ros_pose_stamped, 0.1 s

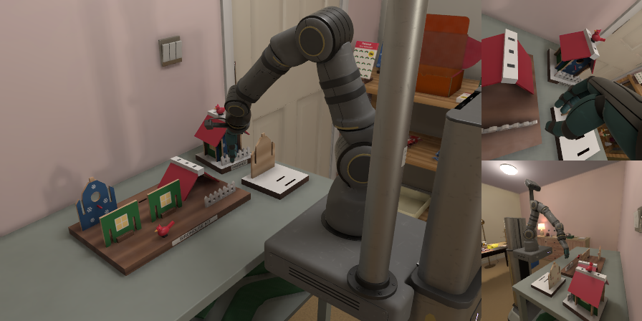R 471 -41 140, -2 9 -100, 71 -70 -8, 24, tips 13 21 105, 17 58 105, 3 58 105. Base. Camera -310 777 688, 60 -66 -45, -75 -66 -3
pose: {position: {x: 0.4710, y: -0.0410, z: 0.1397}, orientation: {x: -0.923, y: -0.382, z: -0.008, w: 0.046}}
gripper: {position: 0.0242}
thumb: {thumb_x: 0.0126, thumb_y: 0.0207, thumb_z: 0.1046}
index: {index_x: 0.0174, index_y: 0.0575, index_z: 0.1049}
middle: {middle_x: 0.0033, middle_y: 0.0576, middle_z: 0.1049}
base: {forward: 0.0000, left: 0.0000, turn_left: 0.000}

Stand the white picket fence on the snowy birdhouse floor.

pose: {position: {x: 0.4718, y: -0.0231, z: 0.1265}, orientation: {x: -0.872, y: -0.487, z: 0.004, w: 0.048}}
gripper: {position: 0.0240}
thumb: {thumb_x: 0.0128, thumb_y: 0.0206, thumb_z: 0.1046}
index: {index_x: 0.0174, index_y: 0.0576, index_z: 0.1048}
middle: {middle_x: 0.0033, middle_y: 0.0577, middle_z: 0.1049}
base: {forward: -0.0001, left: -0.0001, turn_left: 0.000}
